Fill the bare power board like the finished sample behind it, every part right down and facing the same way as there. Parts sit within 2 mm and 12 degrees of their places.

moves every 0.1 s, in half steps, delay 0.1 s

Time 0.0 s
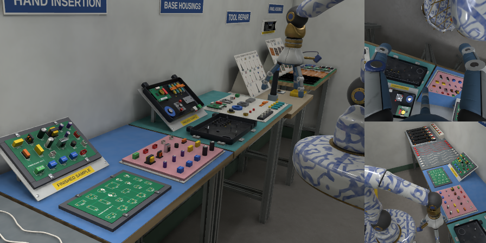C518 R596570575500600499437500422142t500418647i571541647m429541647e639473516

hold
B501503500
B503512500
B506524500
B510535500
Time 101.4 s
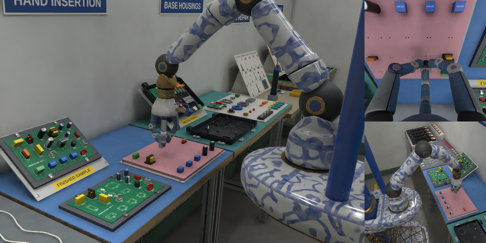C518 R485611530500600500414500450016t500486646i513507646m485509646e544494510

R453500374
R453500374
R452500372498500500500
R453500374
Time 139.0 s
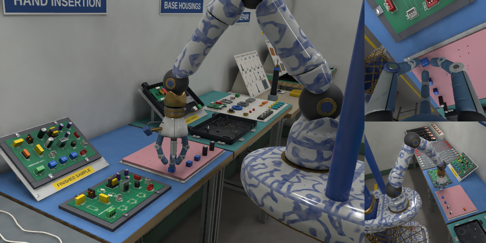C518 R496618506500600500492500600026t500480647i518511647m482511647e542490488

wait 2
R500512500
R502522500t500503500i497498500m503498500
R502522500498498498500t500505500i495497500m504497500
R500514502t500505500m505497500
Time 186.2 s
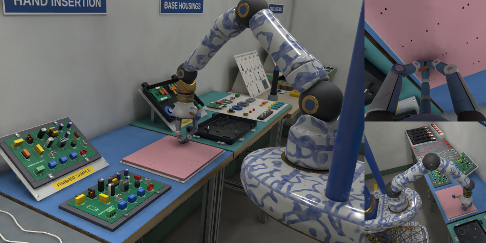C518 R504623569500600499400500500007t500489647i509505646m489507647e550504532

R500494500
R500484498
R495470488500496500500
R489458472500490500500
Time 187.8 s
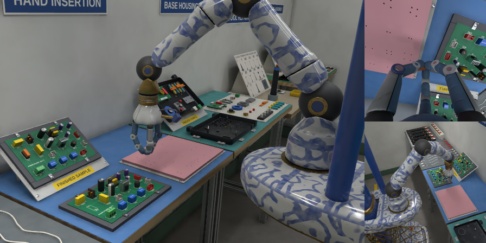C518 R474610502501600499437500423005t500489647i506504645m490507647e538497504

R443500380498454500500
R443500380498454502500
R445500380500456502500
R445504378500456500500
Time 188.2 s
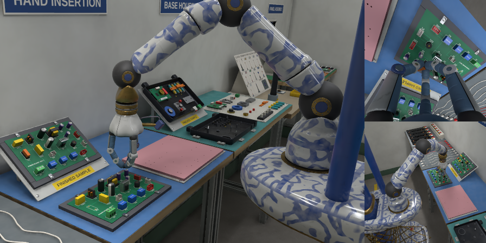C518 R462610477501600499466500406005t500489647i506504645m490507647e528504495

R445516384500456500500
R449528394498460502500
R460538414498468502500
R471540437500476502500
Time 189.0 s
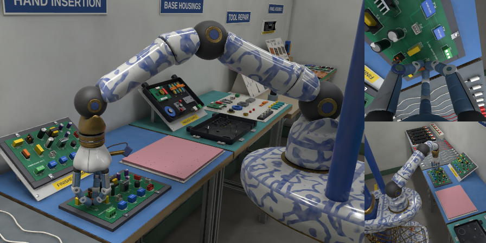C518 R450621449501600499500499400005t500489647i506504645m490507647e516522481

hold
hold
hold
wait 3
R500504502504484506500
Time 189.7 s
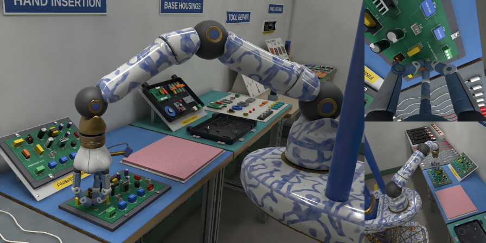C518 R450621449501600499500499400005t500489647i506504645m490507647e516522481

R500508502508470510500
R502510500506476508500
R500512500
hold
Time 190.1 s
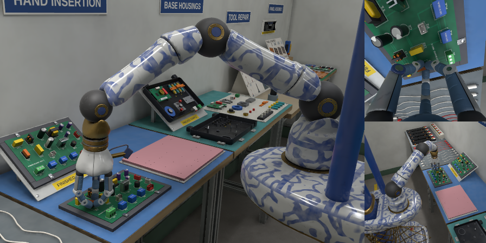C518 R450622450496600503514503401004t500489646i506504645m490508646e516520481

hold
hold
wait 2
R500498502496514494500
R498494502492526490500
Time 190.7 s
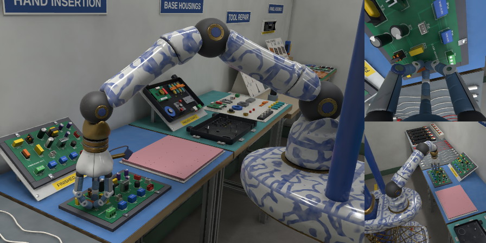C518 R450622450496600502514503401004t500489646i506504645m490508646e516521481

R498496502494522492500
hold
R502504500
R500508500
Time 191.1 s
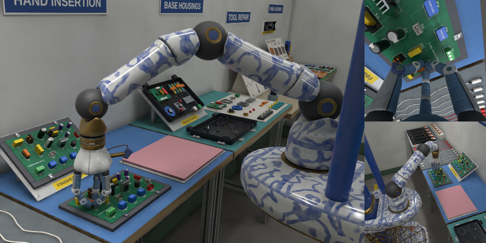C518 R450622450500600499501499400004t500489647i506504645m490508646e516522481

hold
hold
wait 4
R502498500500504498500
R502494500500510498500
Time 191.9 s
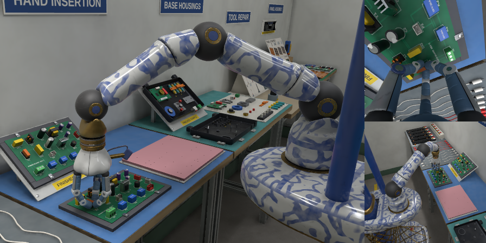C518 R450622450500600499501499400004t500489647i506504645m490508646e515523481

hold
R500500500
R500504500
R500508500
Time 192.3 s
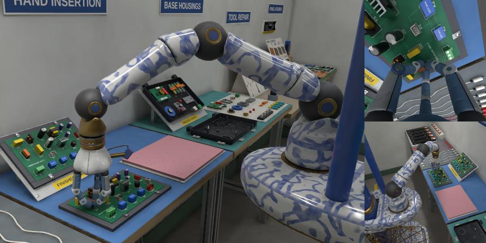C518 R450622450501600499497499400004t500489647i506504645m490508646e515523481

hold
hold
hold
hold
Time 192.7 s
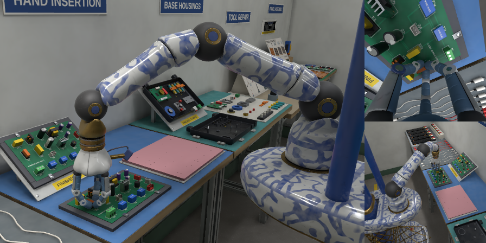C518 R450623450501600499497499400004t500489647i506504645m490507646e515523481

Rm503494499
hold
hold
R502500500500504500500
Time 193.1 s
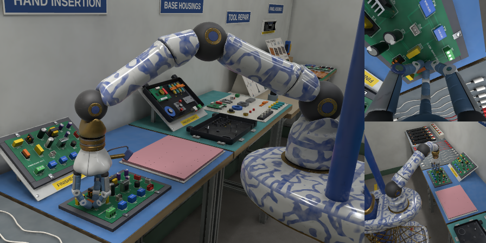C518 R450622450501600499497499400004t500489646i506504645m490507647e515523481

R502496500500506500500
hold
hold
R500504500
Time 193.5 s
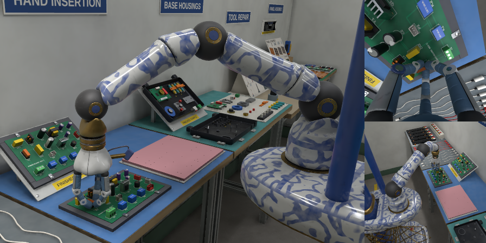C518 R450622450501600499494499400005t500489647i506504645m490507647e516522481

R500508500
hold
hold
hold
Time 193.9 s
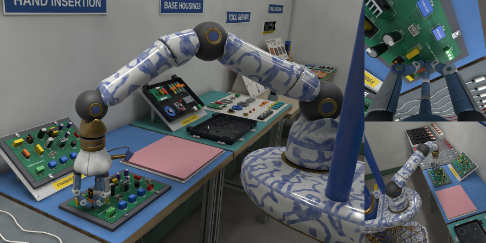C518 R450623450501600499494499400004t500489646i506504645m490507647e515523481

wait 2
R502500500500498500500
R502494500t500503499m504494497
R502496502500498500500
hold
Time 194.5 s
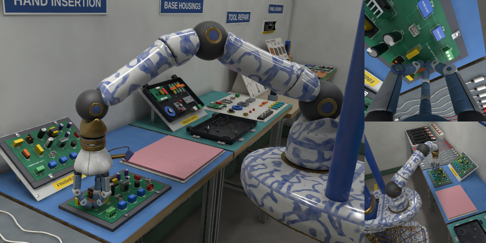C518 R450622450501600499495499400005t500489647i506504645m490507647e516522481

R500504500
R500506500
R500506500
hold
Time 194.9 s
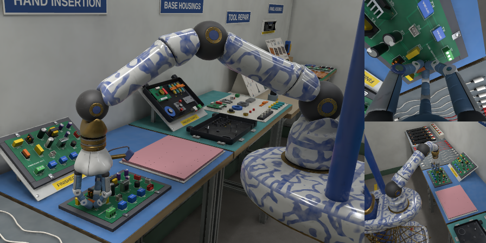C518 R450622450501600499496499400004t500489647i506504645m490507647e516522481

hold
R500498500
R502494500
R504494498500496500500
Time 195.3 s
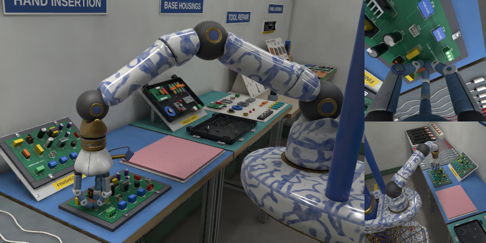C518 R450622450501600499496499400005t500488647i506504645m490507647e516522481

R506496496500494500500
R504498496
R502500498
hold
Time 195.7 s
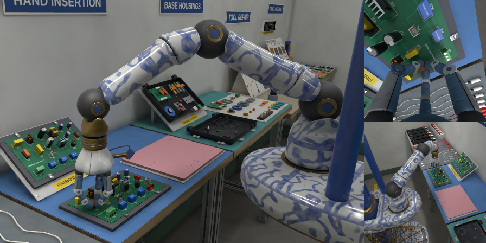C518 R451622449501600499498499400005t500488647i506504645m490507647e516521481

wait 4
R500500500500498500500
hold
R500504500500498500500
R500506500
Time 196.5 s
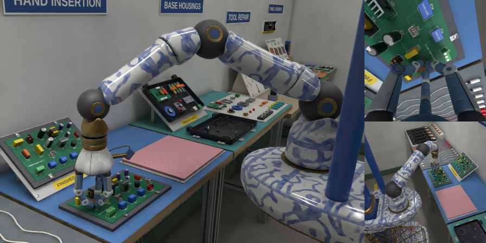C518 R451622449501600499499499400005t500488647i506504645m490507647e516521481

hold
hold
R502500500
hold
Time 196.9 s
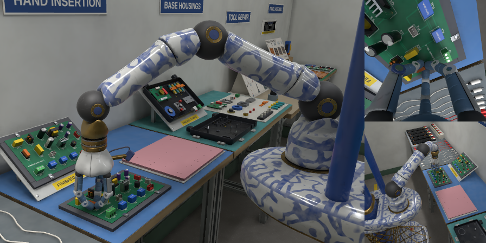C518 R451623449501600499500499400005t500488647i506504645m490507647e516522481

R500500500
hold
hold
R500502500
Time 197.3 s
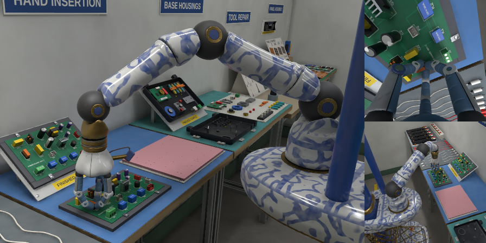C518 R451623449501600499500499400005t500488647i506504645m490507647e516522481

R500504500t500503499m502496498
Rt500501500m501499500
Rt500499500i501500500m499500500
Rt500499500i501501500m499501500
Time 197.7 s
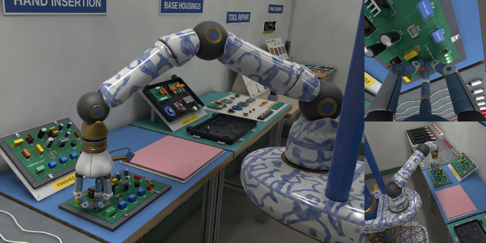C518 R451623449501600499500499400006t500488648i506504645m489508647e516522481

Rt500498499i502501500m498501499
Rt500497499i503502500
Rt500497500i503502500m497501500
Ri504502501m498500500
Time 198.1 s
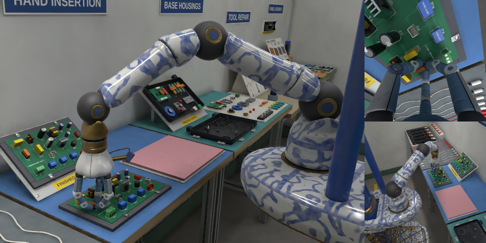C518 R451623449501600499500499400011t500485647i509505644m487509647e516522481

Rt500499500i504502501
Ri503502502
Ri503501501
hold
hold
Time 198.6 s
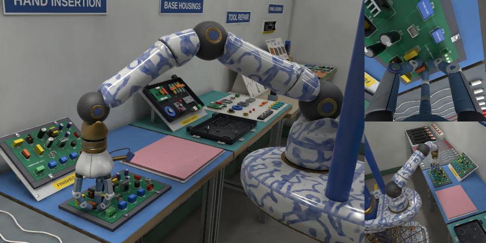C518 R451623449501600499500499400016t500484647i513507646m486508647e516522481

R500488500t500501500
R502474500
R502456500
R502444502t500497500i503502500m498501500
R506450502t500491500i507505500m493504500
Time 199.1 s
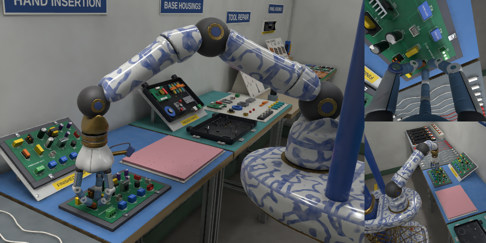C518 R452617449501600499500499400016t500485647i514507646m486508647e518518481

R518466503t500486500i512507501m488506500
R534468505t500483500i515509501m485508500
R552462508t500483500i516509500m484509500
R573458511t500483500i516509500m484510500
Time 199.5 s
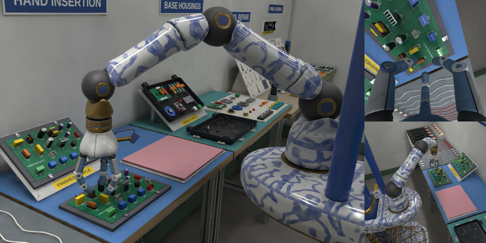C518 R457609450500600499500499400046t500468647i527515647m474515647e524509483

R587458512t500487500i513507500m487507500
R595456512
R597456514m496502500
R595458514
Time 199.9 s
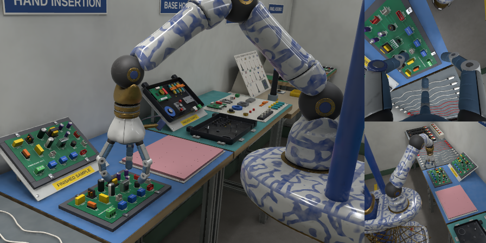C518 R475600452500600500500500400078t500453647i541523647m459523647e538493487

R593460512
R580466509
R564472509
R542482506
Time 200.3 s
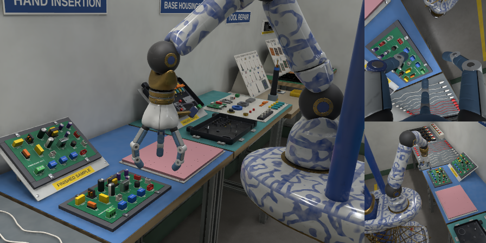C518 R493592455499600500500500400080t500452647i542524647m459524647e554482487

R524488505
R512494501
R504498500
hold
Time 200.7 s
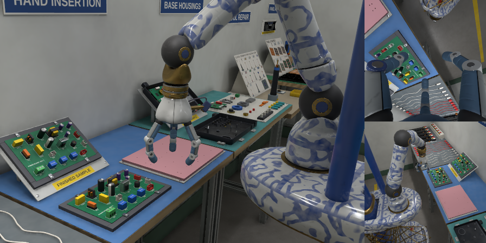C518 R498590456500600500500500400080t500452647i542524647m459524647e557481487

hold
hold
hold
hold
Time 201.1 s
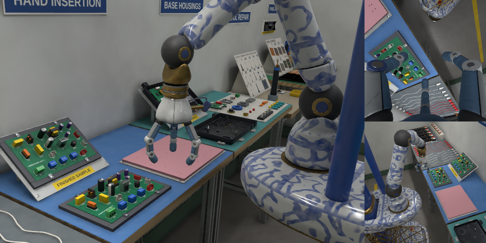C518 R497590456501600500500500400080t500452647i542524647m459524647e557481487

hold
hold
hold
hold
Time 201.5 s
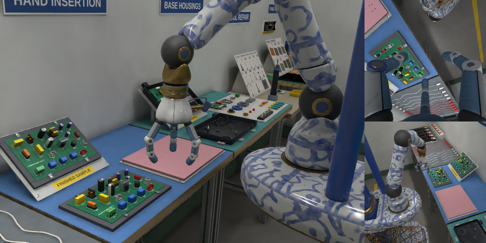C518 R497590456501600500500500400080t500452647i542524647m459524647e557481487

hold
hold
hold
hold
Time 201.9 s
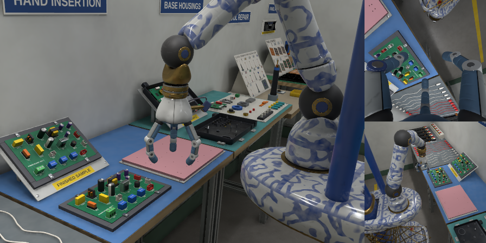C518 R497590456501600500500500400080t500452647i542524647m459524647e557481487

done
